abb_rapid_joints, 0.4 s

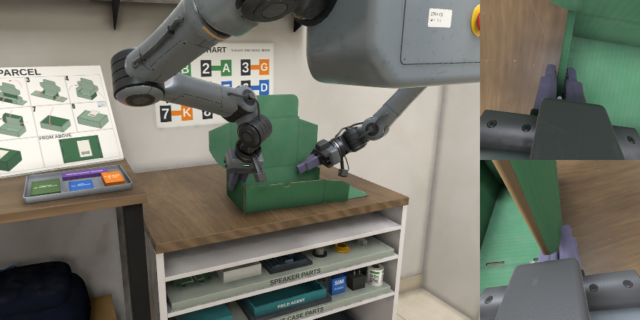R joints 67 49 -123 74 18 43 59, 515 -195 66, 19 91 -38, 98 -18 7, 6. L joints 63 24 -97 99 -57 -58 137, 491 54 59, 55 -2 -83, -19 -98 -11, 13. Torso joints 541. Base. Camera -471 575 414, 84 -47 -25, -49 -87 -1
T_ROB_R: MoveAbsJ [66.9,48.8,-122.5,74.5,17.9,42.8,58.8], vmax, fine, tool0;
T_ROB_R: g_MoveTo 6.0;
T_ROB_L: MoveAbsJ [63.1,24.0,-96.8,99.2,-56.8,-57.6,136.9], vmax, fine, tool0;
T_ROB_L: g_MoveTo 13.4;
Set_torso [540.9];
Set_base [0.0,0.0,0.0];

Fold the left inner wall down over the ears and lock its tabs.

T_ROB_R: MoveAbsJ [67.5,48.7,-123.0,75.0,17.3,42.3,58.5], vmax, fine, tool0;
T_ROB_R: g_MoveTo 0.0;
T_ROB_L: MoveAbsJ [62.7,22.4,-98.6,96.1,-53.6,-58.5,134.7], vmax, fine, tool0;
T_ROB_L: g_MoveTo 11.6;
